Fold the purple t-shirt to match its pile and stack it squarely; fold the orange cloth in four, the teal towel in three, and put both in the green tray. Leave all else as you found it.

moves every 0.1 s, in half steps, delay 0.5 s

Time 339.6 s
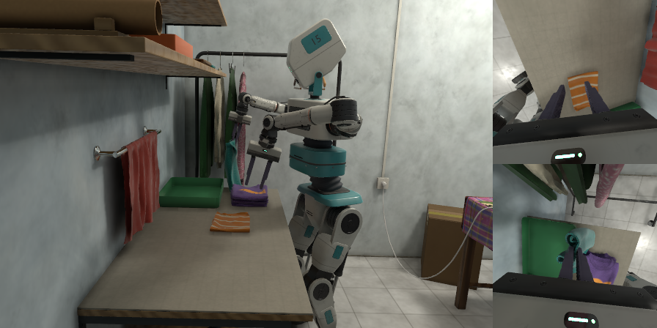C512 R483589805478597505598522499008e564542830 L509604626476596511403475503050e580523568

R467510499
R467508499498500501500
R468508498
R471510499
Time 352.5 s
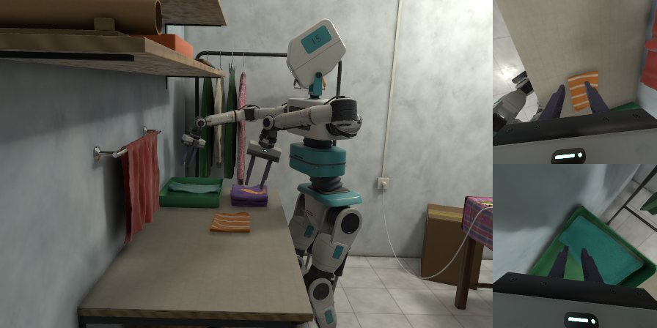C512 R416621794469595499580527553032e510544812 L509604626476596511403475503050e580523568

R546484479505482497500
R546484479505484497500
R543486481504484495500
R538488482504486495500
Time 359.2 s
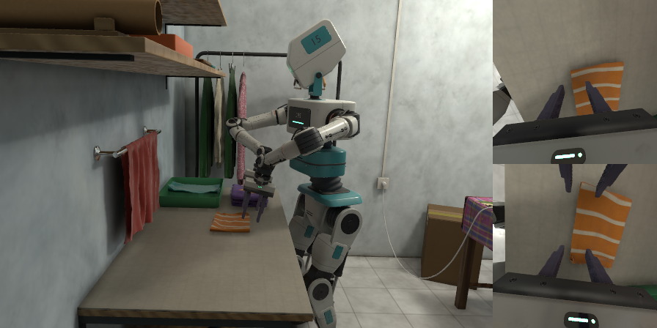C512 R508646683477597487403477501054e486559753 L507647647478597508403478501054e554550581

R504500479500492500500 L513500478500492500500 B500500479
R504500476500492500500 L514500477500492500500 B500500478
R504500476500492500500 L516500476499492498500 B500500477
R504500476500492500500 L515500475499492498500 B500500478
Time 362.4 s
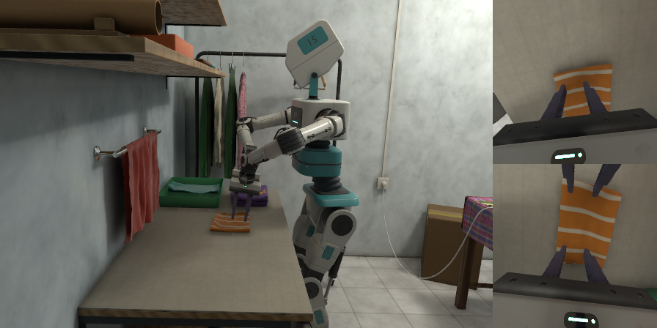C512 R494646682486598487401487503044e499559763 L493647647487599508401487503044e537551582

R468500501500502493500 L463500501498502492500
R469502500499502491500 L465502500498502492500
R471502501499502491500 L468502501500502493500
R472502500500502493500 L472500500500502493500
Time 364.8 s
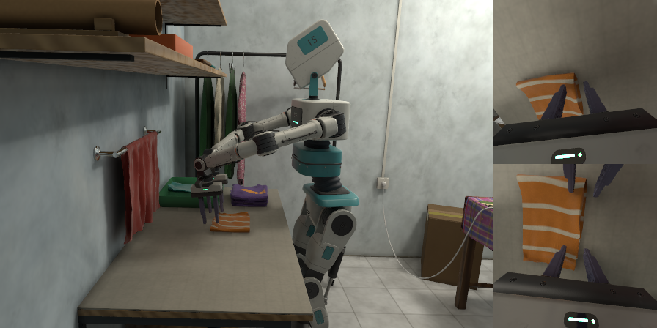C512 R468652683511598485401512508044e501564753 L465652647513599506401512508044e519558611

R499510498 L503508501
R499512498 L504512500
R497512499 L503512501
R499512498 L502510499
R499510498 L503508501
L503506501
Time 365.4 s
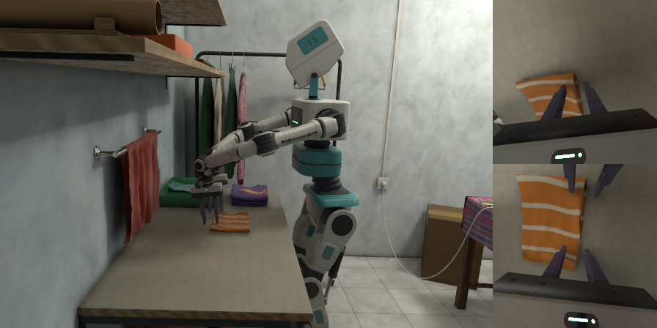C512 R468653683511598485401512508044e501565752 L466653647513599506401512507044e519558611

L502502499
R500500500
hold
L500500500
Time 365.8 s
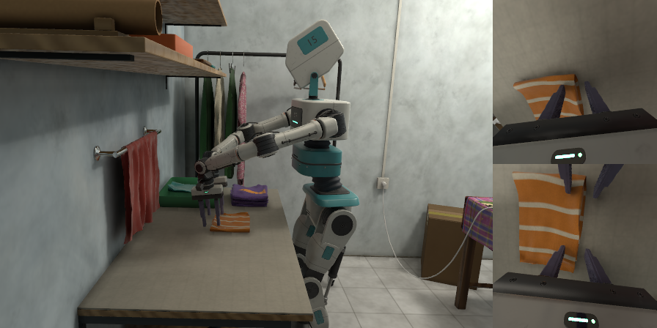C512 R468655683511598485401512508050e502566751 L466655647513599506401512507050e519559611

R500502500 L500502500
R502508499 L500506500
R501516497 L500512500
R502518499 L500514500
R500514500
hold
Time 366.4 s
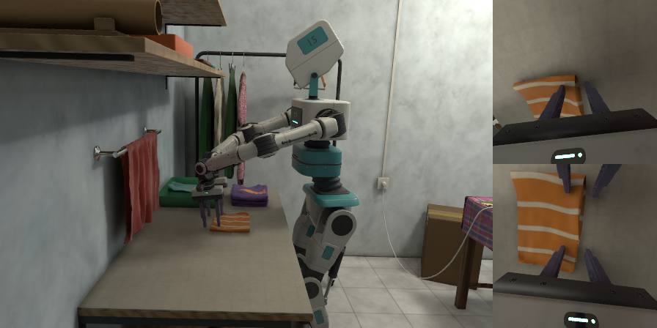C512 R468656683511598485401512508050e502566751 L466655647513599506401512507050e519560611

R501506502 L500502500
R501506502502500499500 L500506500
R501508502 L500508500
R501508502500500500494 L500508500500500500494
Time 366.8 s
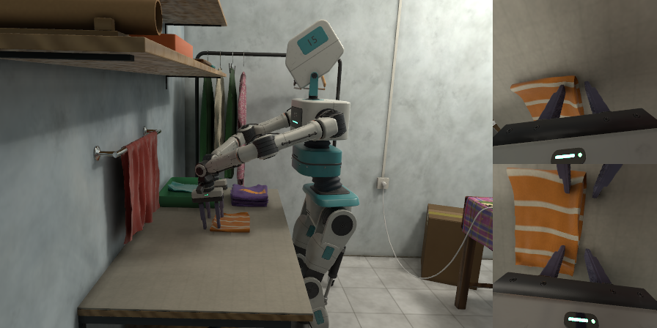C512 R468658682511598485401512508049e503567750 L467658647513599506401512507050e519561612

R503508501 L503506501
R507508500499500498487 L507506500500500500487
R510508501 L509504499
R512506500501500497480 L511504498499500498493
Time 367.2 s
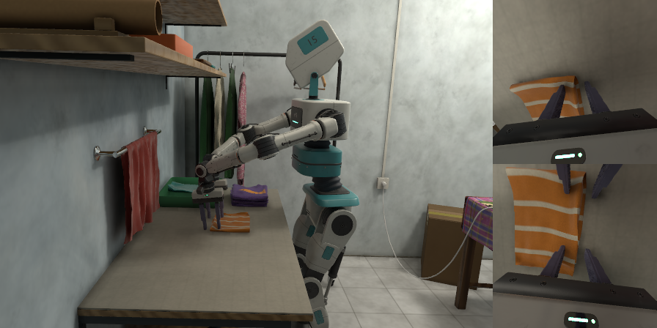C512 R468658682510598486401512508049e503567749 L467658647513599506401512507049e519561612

R516504500 L512504500
R515504498501500497493 L512504500501500497493
R513504499 L513504499
R511504498499500498493 L511504498502500499493
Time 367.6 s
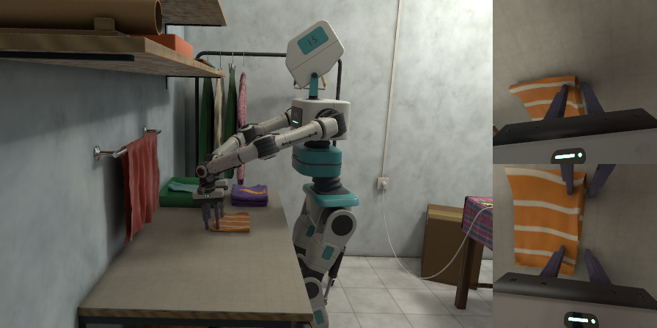C512 R468658682509598485401510508045e502567750 L467659647512599506401511507037e520561611

R512504500 L512504500
R510504501499500498491 L511506498499500498491
R509506499501500497491 L511506498499500498491
R508508502 L510510497
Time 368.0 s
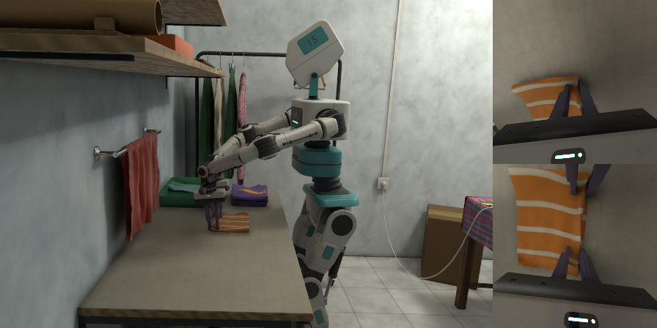C512 R470659682510598486401511508024e502567751 L469659647512599506401512507023e520561609

L507508496
R505508501500500500500
hold
R504508502
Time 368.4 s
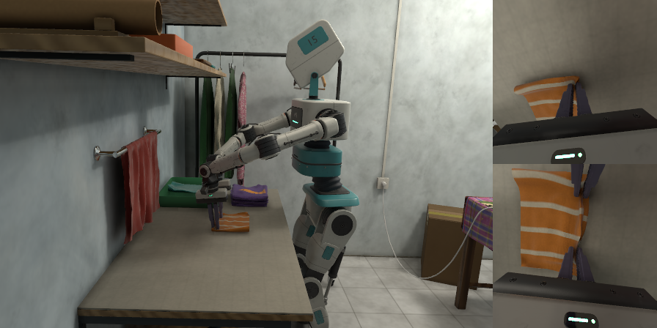C512 R472658682510598485401512508009e502567752 L471658647512599506401512507008e521560608

hold
hold
R505502501 L506502499
R508494502 L510494497500500500500
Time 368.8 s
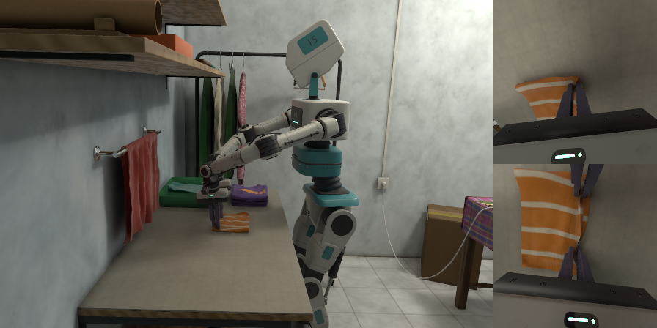C512 R472659682510598485401512508009e502568752 L471658647512599506401512507007e521560607

R510484501501500502500 L510484497501500502495
R510476501501500502495 L509476499
R510472501499500503500 L508472502501500502500
R507470500 L509470499499500503500
R509472499501500502500 L509472499
R509472499501500502500 L510472497501500502500
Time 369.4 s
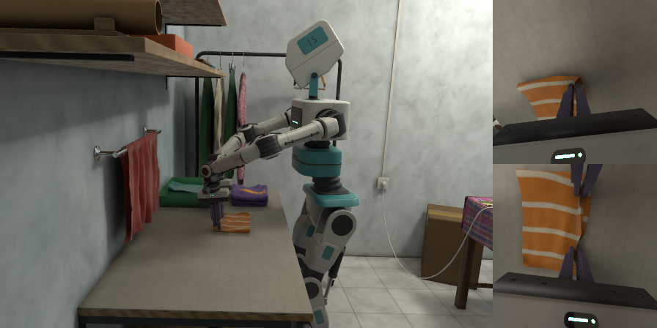C512 R474657682510598486401511508007e502567754 L473657647512599506401511507006e522559605

R510472501501500502500 L509472499501500502500
R510472501 L509474499
R507478500501500502500 L507478500
R504484500 L506484499501500502500
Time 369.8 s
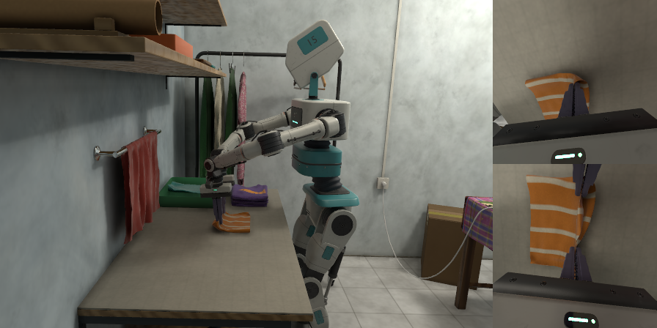C512 R476651682508599486401510508003e500563757 L475651647510599506401509507002e523555601

R503492501 L503492498
hold
hold
L500500500
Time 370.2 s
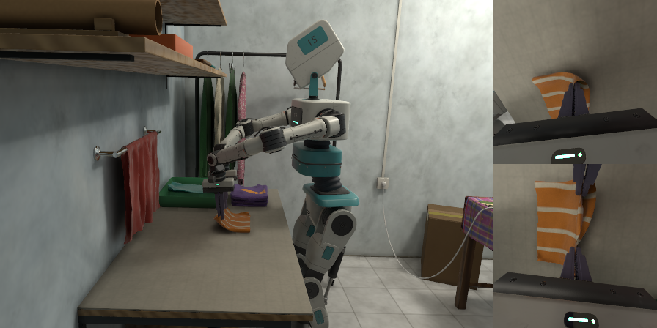C512 R478645682507599486401508508003e500560759 L477645647509599506401508507002e525552597

R500500500
R500496500 L500496500
R500492500499500503500 L502492499498500501500
R500490500 L503488501499500503500
R503488501499498503500 L503486501
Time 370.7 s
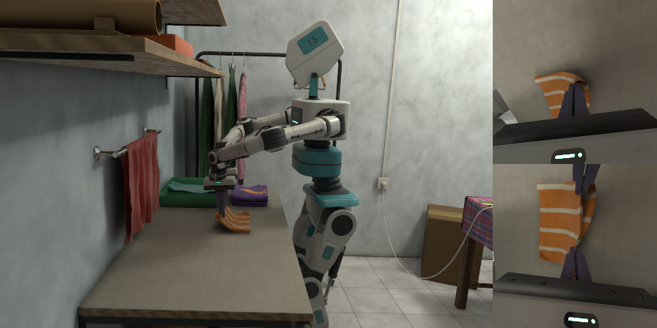C512 R478644682507599486401508508003e499559760 L477644647508599507401508507002e525551596

R503482501 L503484501499498503500
R501480502501498502500 L504482500499498503500
R501478502500498504500 L504478500
R501474502500498504500 L503474501500500504500
